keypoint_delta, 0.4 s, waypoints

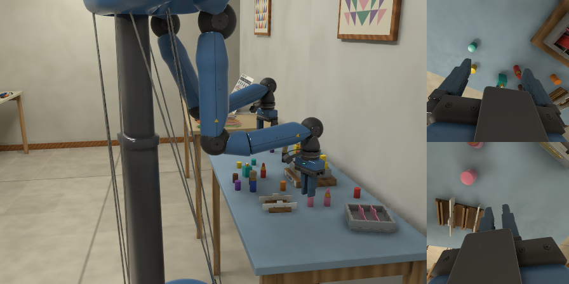R 318 539 1258, 0 100 0, 52 -1 -86, 18. L 235 464 1732, 0 100 0, 46 0 -89, 94. Base. Camera 625, 0 27 96, 100 1 0

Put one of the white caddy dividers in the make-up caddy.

R419513529514500507483501496 L500500500
